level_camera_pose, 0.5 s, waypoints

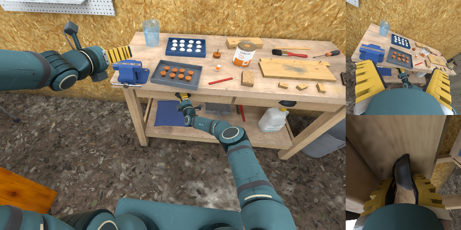R 60 733 725, -24 0 97, 0 100 0, 31. L -187 289 473, 38 31 87, 90 -32 -29, 87. Camera 1502, 0 79 62, 100 0 0
R515683431476500597500600500031 L453572368538531587590468471087

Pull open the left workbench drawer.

R512683419476500597500600500022
